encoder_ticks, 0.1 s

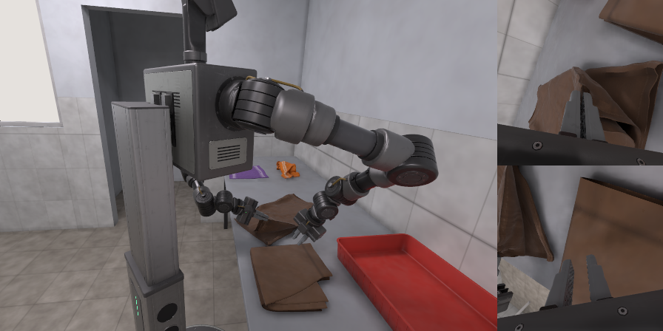R joints 72 41 -125 109 -25 -13 -38, 378 -182 90, -1 44 -90, 3 -90 -44, 19. L joints 21 18 -107 101 69 -38 -57, 381 9 95, 80 -38 -45, -50 -1 -87, 3. Torso joints 919. Base. Camera -292 -658 638, 61 73 -30, 77 -63 4
2866,2513,628,3291,1761,1904,1621,19,2289,2257,832,3192,2830,1612,1395,3,919,0,0,2048

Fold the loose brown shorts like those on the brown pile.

2867,2512,628,3291,1761,1904,1621,19,2280,2214,833,3154,2804,1571,1431,2,918,0,0,2048
